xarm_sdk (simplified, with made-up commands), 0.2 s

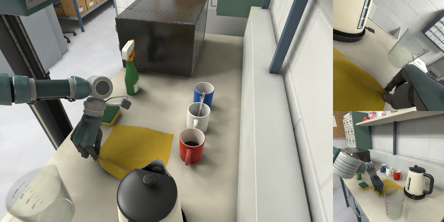R 441 -347 35, 0 -8 -100, -6 -99 8, 0, tips 14 39 125, 17 52 126, 6 44 69, -10 40 61, -21 40 55. Camera 779 -685 621, -20 70 -69, 96 27 -1
arm.set_servo_cartesian([440.7, -347.2, 35.5, 175.1, -0.2, -3.5])
arm.set_gripper_position(0)
arm.move_thumb(14.2, 38.6, 124.9)
arm.move_index(16.7, 52.1, 125.8)
arm.move_middle(6.4, 43.6, 69.4)
arm.move_ring(-9.6, 39.9, 61.1)
arm.move_little(-20.8, 39.6, 55.3)

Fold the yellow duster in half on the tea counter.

arm.set_servo_cartesian([439.5, -319.3, 64.1, 169.5, -0.3, -2.0])
arm.move_thumb(16.5, 57.8, 117.7)
arm.move_index(20.4, 31.3, 117.4)
arm.move_middle(6.4, 43.6, 66.4)
arm.move_ring(-9.7, 39.9, 59.0)
arm.move_little(-20.6, 39.5, 53.9)
